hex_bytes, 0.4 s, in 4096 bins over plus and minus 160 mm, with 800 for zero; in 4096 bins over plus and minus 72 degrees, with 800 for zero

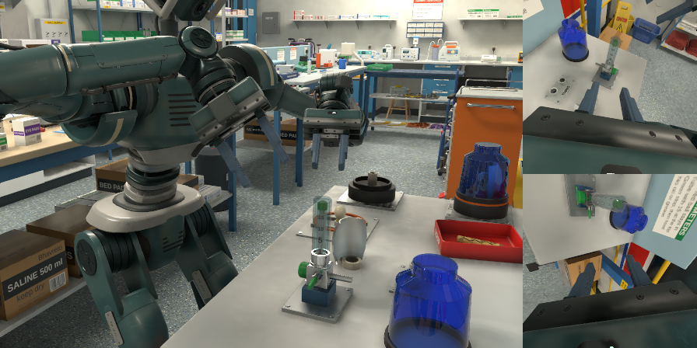R 3 188 704, 51 77 -39, 83 -55 0, 55. L 126 233 916, -15 58 -80, -98 0 19, 38. Base. Camera 433, 0 27 96, 100 0 0

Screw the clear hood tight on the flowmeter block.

74F71B78F7A87C57F57ED800800800800800800A7C800800800
